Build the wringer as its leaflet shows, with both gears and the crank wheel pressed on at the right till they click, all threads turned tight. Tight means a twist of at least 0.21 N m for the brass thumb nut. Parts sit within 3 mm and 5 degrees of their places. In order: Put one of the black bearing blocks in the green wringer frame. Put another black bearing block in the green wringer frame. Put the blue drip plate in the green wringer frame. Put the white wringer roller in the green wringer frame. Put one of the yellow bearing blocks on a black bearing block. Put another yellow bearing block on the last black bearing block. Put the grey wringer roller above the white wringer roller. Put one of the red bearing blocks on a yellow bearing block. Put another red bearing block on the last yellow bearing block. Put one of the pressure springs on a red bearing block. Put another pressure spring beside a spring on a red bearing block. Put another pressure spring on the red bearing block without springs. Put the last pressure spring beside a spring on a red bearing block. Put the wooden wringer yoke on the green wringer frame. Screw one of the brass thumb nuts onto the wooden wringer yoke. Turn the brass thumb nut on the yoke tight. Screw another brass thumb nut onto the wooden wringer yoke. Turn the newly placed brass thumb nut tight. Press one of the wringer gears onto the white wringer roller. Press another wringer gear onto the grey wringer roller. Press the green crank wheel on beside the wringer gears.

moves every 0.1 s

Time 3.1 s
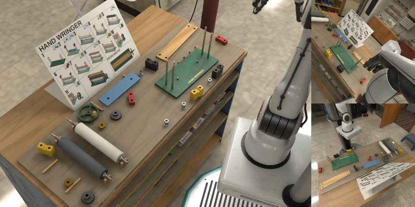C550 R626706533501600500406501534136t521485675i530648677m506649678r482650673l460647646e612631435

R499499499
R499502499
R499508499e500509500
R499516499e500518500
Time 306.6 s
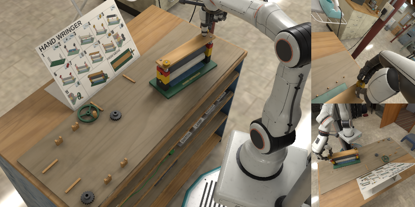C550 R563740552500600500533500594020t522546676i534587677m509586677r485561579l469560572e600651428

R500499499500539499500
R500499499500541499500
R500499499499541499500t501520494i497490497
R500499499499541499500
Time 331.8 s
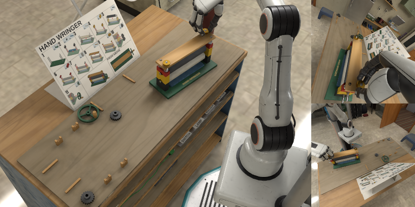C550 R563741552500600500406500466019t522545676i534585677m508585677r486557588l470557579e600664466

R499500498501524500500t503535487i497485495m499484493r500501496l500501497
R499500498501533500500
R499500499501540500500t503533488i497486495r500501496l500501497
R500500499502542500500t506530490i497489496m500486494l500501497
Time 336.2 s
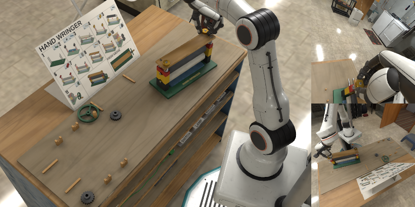C550 R563740552501600501600499502018t526546677i534587678m508582676r486561579l469559572e581662457

Rt507525492
Rt507527491
Rt505521494i497486496m500493497
R501500500499496500500t502507498i499495499m500497499
R501500500500491500500t500499500i500501500m500501500
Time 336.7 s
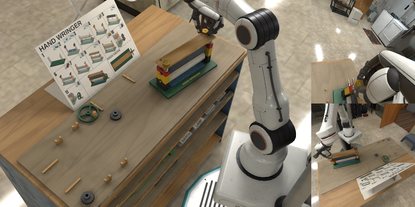C550 R563740552501600500600499502018t526545677i534587678m508582676r486561579l469559572e581662457

R501500500500482500500t500499500i500502500
R501498500500473501500t500498500i500502500m500503500
R500497500500465501500t499498500i500502500m500502500
R500496499501461500500t496496500i500505500m500506500r500499502l500499502
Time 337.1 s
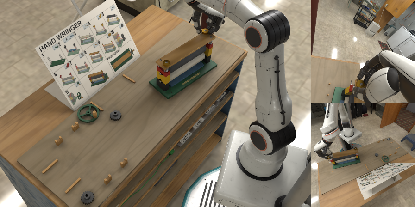C550 R563740552501600499592500540024t531542677i534590678m507586677r486561579l469559572e587657447

R501496498501458500500t491496500i500503500m501508501
R501496496500457501500t487496500m502508501r500497508l501497507
R501497498501457502500t495499499i499500500m501504501r500498505l501498504
R501498499502459501500r500496506l501498508
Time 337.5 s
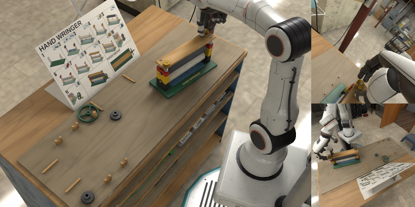C550 R563740552501600498556501583034t522539677i534593678m509594678r486559584l469557577e597652432

R500498499502464501500t500501500m500499500r500499507
R500498499501470502500l501499506
R500498499501472502500r500501505
R501498499501475501500
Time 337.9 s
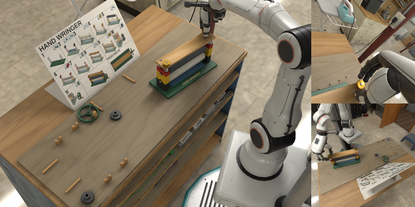C550 R563740552502600499502501600033t521539677i533593678m509593678r486557593l470555584e602651425

R501498500501477501500
R501499500501478502500
R501499500501478501500
R501499500500478501500
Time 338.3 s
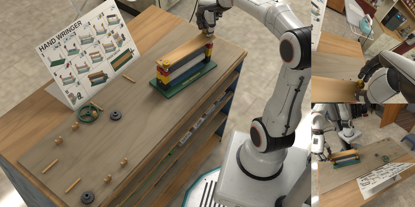C550 R563740552502600500467501594033t521539677i533593678m509593678r486557594l470555585e602651425

R500499500500478501500
R500499500500478501500
R501499500500477501500
R500499500500473502500
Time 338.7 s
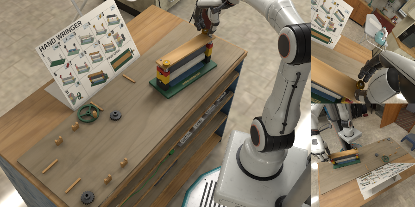C550 R563740552502600500441501581032t522540677i533593678m509593678r486557594l470555585e602651430

R500500501500471502500
R500500501500469501500
R500500500499465501500t499500500
R500501500499462501500
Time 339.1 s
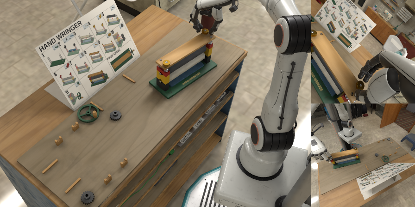C550 R563740552501600501408501539032t521540677i533593678m509593678r486557594l470555585e602654443

R500502500499460501500
R500502500499461500500t500505500i500495500m500495500
R500503500499466500500i500490500m500490500
R499502499498473500500t500505500i500495500m500495500
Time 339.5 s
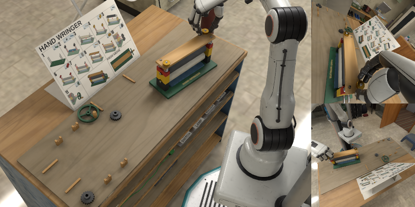C550 R563741552501600502401501489028t521542677i533591678m509591678r486557594l470555585e601661460

R500501499498482500500t500500499i500494500m500495500
R500501500498490500500t500513496i499495498m500496498r500500499l500501499
Rt501527491i498489496m499489495r500500496l501501496
R500501499500499499500t503540485i497483493m499484492
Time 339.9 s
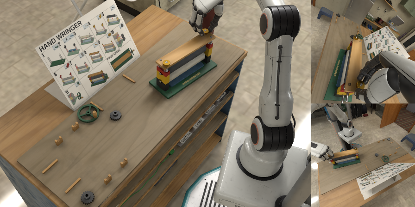C550 R563741552500600500406500466021t523543676i533586678m509585678r486557592l470556583e600664466

Rt502538486r500500496l501501496
Rr500500496l501501496
R499500499500504500500r500500496
R499500499500514500500r500501496l500501497
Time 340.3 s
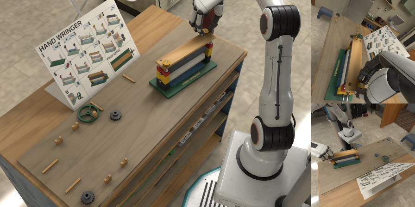C550 R563741552500600500405500468019t523544676i533585677m508585677r486557587l470557578e600664466

R499500499500522500500r500501496l500500497
R499500499501525500500
R499500499501521500500t505535487i497485495m499485493r499501496l500501497
hold
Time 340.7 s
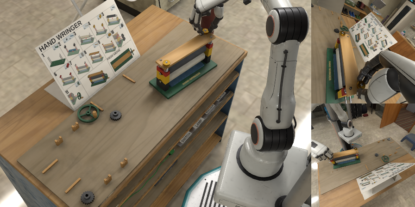C550 R563741552501600499400501501019t516545676i533584677m509586677r486558583l470557575e602659456

Rt510533489i498488496m499485494r499501497l500501498
R499500501501501500500t511532489r500502498l500501498
Rt512532489i498489496
Rt512531489m500486493r500502499
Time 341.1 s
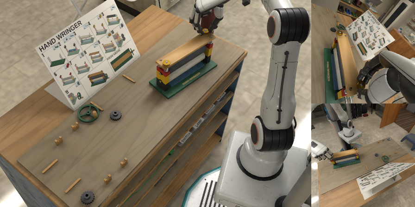C550 R563741552501600500400501503018t516545676i534583677m508586677r486560580l469559572e602658455

R499500500501504500500
R499500500501511500500t512530490m499486494
R499500500500520500500
R500500500500528500500t515530490m499486494
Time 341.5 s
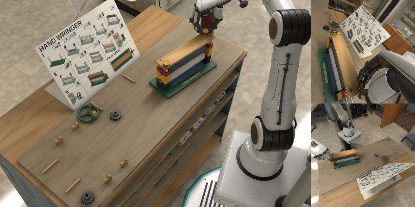C550 R563741552501600500401501514018t514545676i534583677m509586677r486561579l469559572e602656450

R500500499501532500500t518530490
R500500499501533500500t522530490
R501500499501531500500t526529491m499488495
R500500497500526499500t528528491
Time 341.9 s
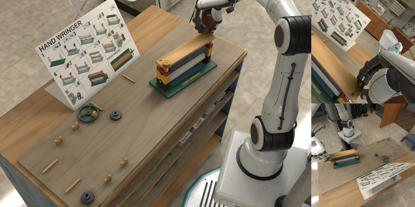C550 R564741553500600500420500560013t508549674i535586678m508580675r486561579l469559572e602652437

R498499495500519500500t526522494i496485495m500496498
Rt514517495i497488496
R495499493500503501500t514515496i497488496m501502501
Rt514513497i497489497m500502501
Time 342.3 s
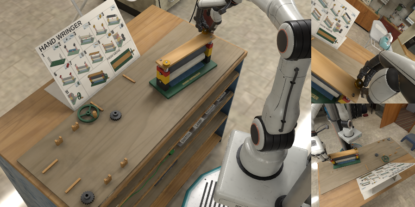C550 R565741554501600501431500572009t508552673i535588678m508576673r486561579l469559572e602652433

Rt515515497i497486497m500499501
Rt515513498i498488497m500500501r499500501l500500501
Rt513504500i499494498m501506502r500498503l502497503
R495500494499500500500t510491502i499503499m501514503r500497509l501498506
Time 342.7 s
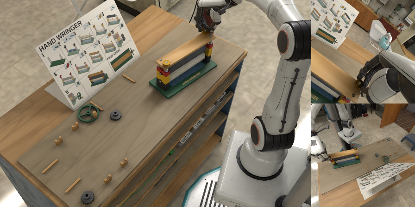C550 R565741554501600501432500573008t510553674i535588679m508577675r486560581l469559573e602651432

Rt509486502i499506499m501517503r500498507l501498507
Rt511486503i499506500m501515503r500499505l500499505
Rt511490502i500504500m500506501r500500503
Rt510492502m500501500r500500503l500500502
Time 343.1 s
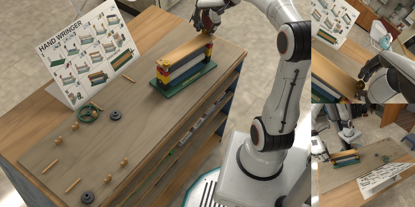C550 R563741553501600501432500573032t516542676i533594678m509595678r486557588l469556580e602651432

R500501498t511492502r500500503l501500502
Rt510492502r500500503l501500502
Rt510492501r500500503l500500502
Rt510492501l500500502
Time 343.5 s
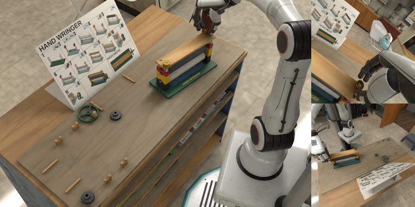C550 R564741553501600501431500573033t520541676i533594678m509595678r486557592l470556582e602651432

Rt510491501r500500502
Rt504492502l501499501
Rt496500501i500495500m500495500
Rt494507501i500489500m500490500
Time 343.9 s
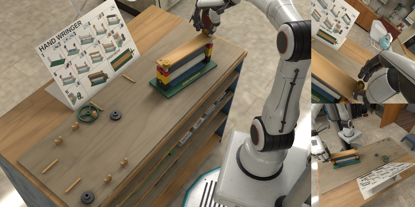C550 R563741553501600500432500573033t528539676i533593678m509594678r486557594l470555584e602651432

Rt493510500m500489500
Rt495506500i500494500m500495500
Rt497504499i500497499m500497499
Rt499518494i498491496m499491495r500500497l500501498
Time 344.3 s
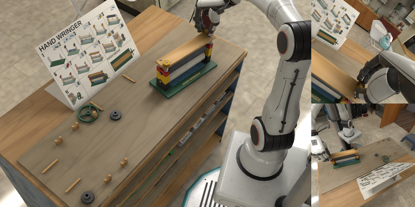C550 R563740552500600500432500573022t525543677i534586679m509588679r486557594l470555584e602651432

R501502499500502500500t500529489i497485494m499485493r500500496l501500496
R501502499500507500500t501530489m499485493r500500496l501501496
R501501500501513500500t502533488i497484495m499484493r500500496l501501496
R501501500501517500500t503534487i497483494m499482492r500500496l501501496
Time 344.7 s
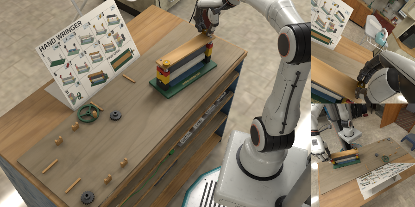C550 R563741552500600500443500582019t522545676i534584678m508587678r486557589l470557579e602651430

R501501500501520499500r500500496
R501501500500521499500t506533487i497484494m500483492r500501496l500501497
R501501500500519499500t508531488i497485494r500501496l500501497
R502501500501516499500t510530489i497487495m499483492r499501496l500501497
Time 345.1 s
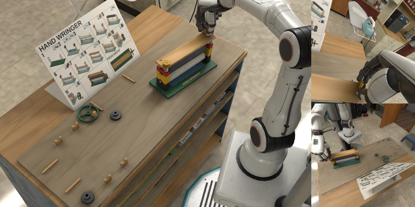C550 R563741552500600499466501594019t518545676i534583677m510588678r486558584l470558576e602651426

R502501500501512499500
Rt512529490i497489496r499501497l500501498
Rm498481492r500502498
R504501501500501499500t507530489m499480491r500502498l500501499
Ri497489496r500502499
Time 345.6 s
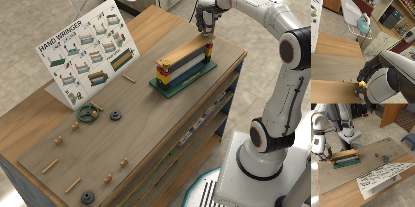C550 R562741552500600500476500597017t524546676i533581677m509589678r486560580l469559573e602651425

Rr499502499
Rt503517495i499494498m499489496r500501499
Rt500502500i500499500m499499500r500499500
Rt500499500i500501500m499501500
R504501500t500499500i500501500m500502500
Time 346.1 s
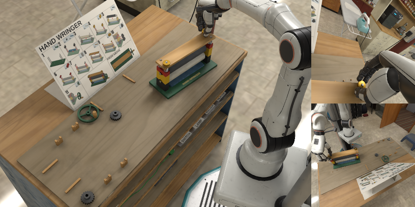C550 R562741552500600500476500597020t524545676i534583677m509590678r486560580l469559573e602651425

Rt499498500i500502500m500502500
Rt499498500m500503500
Rt498494500i500508500m500505500r500499503l500499502
Rt496493501i499510500m500503500r500498509l500499505
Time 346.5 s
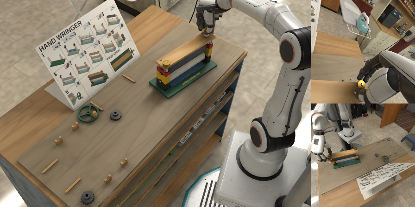C550 R563741552500600500477500597025t525543676i534586678m509593678r486559581l469559573e602651425

Rt495492501i499511500l500498505
Ri499504500r500499504l501498508
Rt496494500r500500503
Ri500498500r500500503l501499505
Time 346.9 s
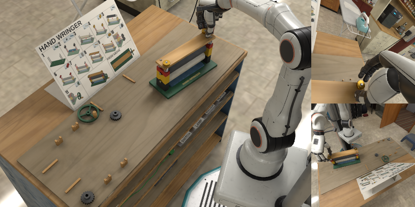C550 R563741552500600500477500597036t521538676i533595678m509595678r486557589l469556582e602651425

hold
Rr500500503l501500502
Rt499498501r500500503l501500501
Rt501501500m500498499r500500502
Rt502507499i500498499m500496498r500500498l500500498
Rt502512498i500495499m500494498r500500496l500500496
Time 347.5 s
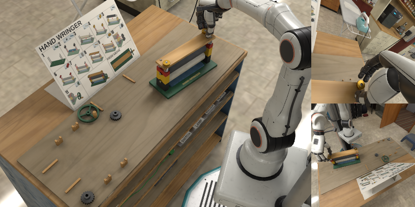C550 R563741552500600500477500597036t520537676i533594678m509594678r486557593l470556584e602651425

Rr500500496l501500496
R500497500t500497501i500502501m500504501r500500503l500500502
R500489500t500493502r500500503l500500503
R500483500t500492502m500505501
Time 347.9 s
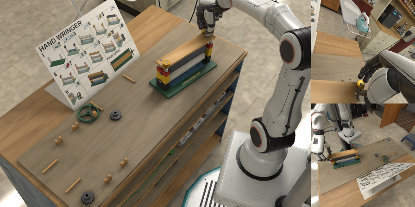C550 R563740552500600500477500597029t522542676i533592677m509592677r486557592l470556583e603651424

R500482499t500497501r500500501l500500501
R500486499t500500499
Rt500502499m500499500
hold
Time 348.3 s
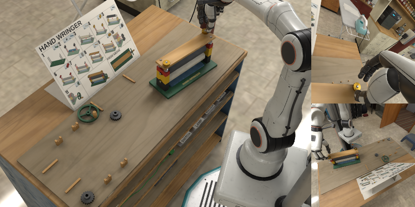C550 R563733552500600500477500597035t522538676i533594678m509595678r486557594l469556584e603651423

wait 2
Rt499499501i500503501
Rt499489502i499515503m499489492
Rt499470503i496533503m498471469
Rt500458500i491543499m499468445
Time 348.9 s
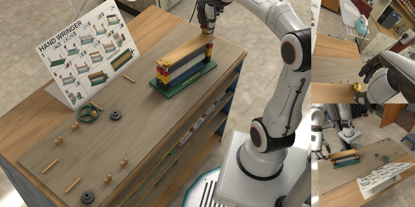C550 R563734552501600500477500597047t520527679i532610681m508580667r486557594l469556584e603651423

Rt501459497i492533497m501482442
Rt501473496i492522495m501499463
Rm501501483
hold
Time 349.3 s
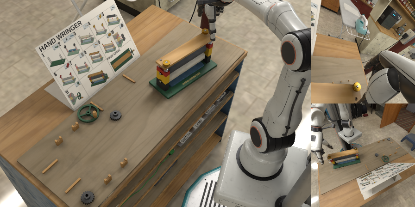C550 R563734552501600500477500597099t521485675i522647677m508564608r486557594l469556584e603651423

hold
hold
Rm500500499
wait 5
R490499492499496501500t500510502i500489502
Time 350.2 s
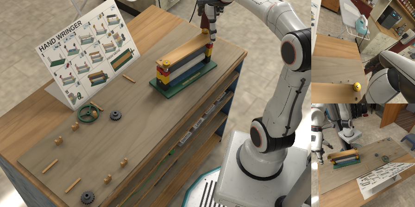C550 R563734552501600500477500597099t521484675i521648676m509562605r486557594l469556584e603651423

R479498484497492502500t500516502i500483502
R471498478497489503500t500515501i500484501
R467498474496487504500t500510500i500489500
R464499472495486504500t500509499i500490499
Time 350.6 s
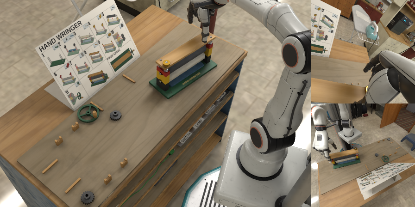C550 R551733543497600496462503592073t522501677i521629678m509562605r486557594l469556584e603650421

R464499472495485505500t500511500i500489500
R464499472495485505500t500511500i500488500
R464498472495486505500t500511500i500487500
R464498473494486505500t500510500i500488500
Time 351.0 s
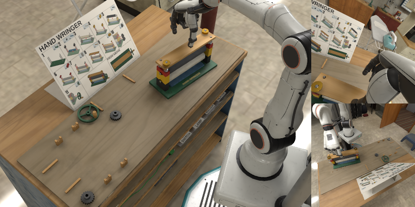C550 R535732531494599488442506581053t522514677i521614678m509562605r486557594l469556584e603650421

R464499473494486505500t500509500i500488500
R463499473495486506500t500510500i500488500
R463498472495486506500t500510500i500488500
R463499472494485505500t500510500i500495500
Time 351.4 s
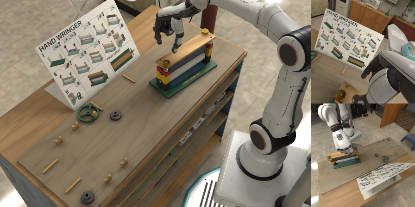C550 R520732521491598481428507569035t522525677i522601678m509562605r486557594l469556584e601651424

R463499472494485505500t500511500i500495500
R464499473495486505500t500500499i500498500
R465499473495486505500t500508498i501488498m500500498r500500498l501500499
R465501474494486505500t500502500i500498500m500500501r499500500l501500500
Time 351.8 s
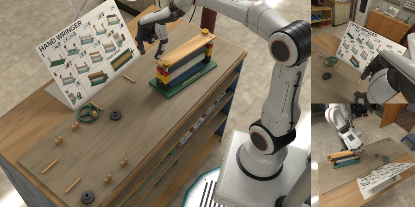C550 R502732507491595471412507547023t522533676i522594678m509562605r486557593l470556584e596651430

R465504475494486505500i499500500m500500501r500500501
R468509477493487505500t500502501r500500501
R470513478492487504500t500506499i500494499m500500499
R472518480491487504500t501517496i502483496m500500496r500500496l500500497
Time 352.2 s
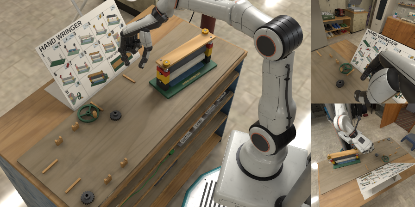C550 R487735496494591460404505527017t522539677i522593678m509562605r486557594l470556584e588654439

R474522482491487504500t500501500i500501500m499500500r499500500l500499500
R476526483490487503500m500500501r500500501l500500501
R479529485490488503500
R481534487489489502500m500500501
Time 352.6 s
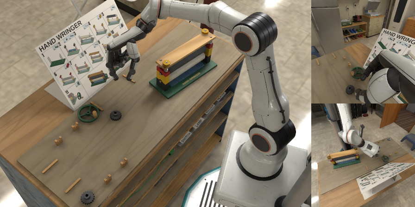C550 R478744489499586449400504509014t522541676i522591678m509562605r486557593l470555584e576661450

R483536489489489502500
R484539490489489502500
R485538490489489501500
R488533491491491501500
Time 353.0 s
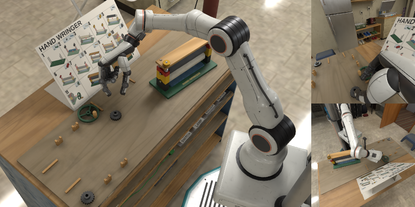C550 R470760483508577436400502490016t522540676i522593678m509562606r486557594l470556585e561675463

R491525493493494501500
R496512496496497501500
hold
hold
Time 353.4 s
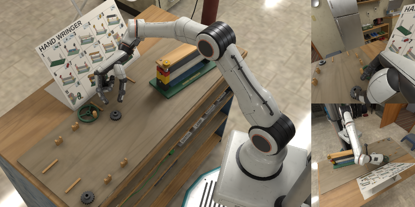C550 R467769481513571431402500481016t522540676i522593678m509562606r486557594l470556585e556683468

hold
R502504492
R504508484
R504510481
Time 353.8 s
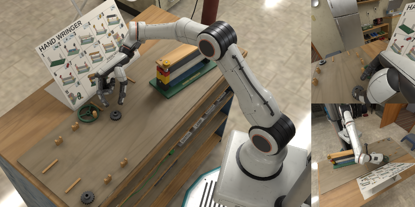C550 R468771477513571431402500482016t522540676i522593678m509562606r486557594l470556585e556681466

R504511484
R503512490
R502511495m499500500
R501511499
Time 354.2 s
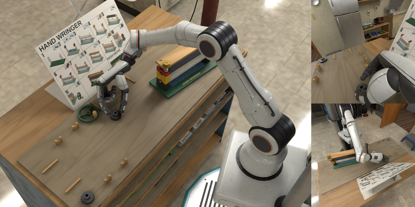C550 R469776473513571431402500482016t522540676i522593678m509562606r486557594l470556585e556681465

R501509500
R501505500
hold
R501499499
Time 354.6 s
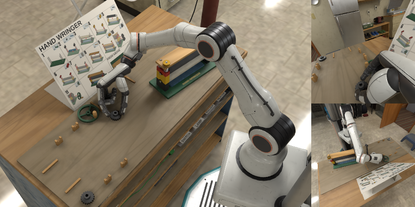C550 R469779473513571431402500482016t522540676i522593678m508562606r486557594l470556585e555682466

Rt500502500i501499500m499500500
Rt500505500i501497500
Ri501497500
Rt499504500i500497500
Rt499504500i500497500m499500500
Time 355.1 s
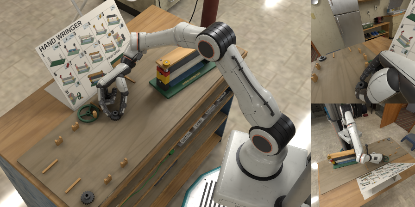C550 R469779473513571431402500482010t522544677i524590678m507562606r486557594l470556585e555682466

Rt499504500i500497500
Rt500505500i501496500
Rt499500500i501496500m499500500
Ri501496500
Ri500499500
Rt500507499i500497499m501500499r500500499l500500499
